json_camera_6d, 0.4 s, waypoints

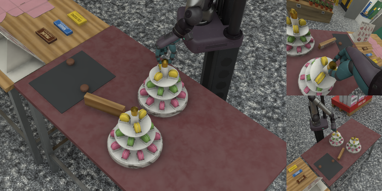R 94 -149 1717, 2 77 63, -100 4 -2, 14, tips 16 27 124, 16 66 125, 7 45 62, -10 43 56, -22 42 51. Base. Camera 1439, 1 -66 -75
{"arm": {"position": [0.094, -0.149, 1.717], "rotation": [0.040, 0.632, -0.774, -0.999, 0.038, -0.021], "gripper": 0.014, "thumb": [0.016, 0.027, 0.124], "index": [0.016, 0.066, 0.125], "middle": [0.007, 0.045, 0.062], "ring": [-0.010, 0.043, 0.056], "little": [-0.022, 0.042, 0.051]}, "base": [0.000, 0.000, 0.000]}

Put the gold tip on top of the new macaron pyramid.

{"arm": {"position": [0.094, -0.150, 1.715], "rotation": [0.040, 0.631, -0.775, -0.999, 0.038, -0.021], "gripper": 0.019, "thumb": [0.016, 0.022, 0.124], "index": [0.016, 0.071, 0.126], "middle": [0.007, 0.045, 0.062], "ring": [-0.010, 0.042, 0.056], "little": [-0.022, 0.042, 0.051]}, "base": [0.000, 0.000, 0.000]}
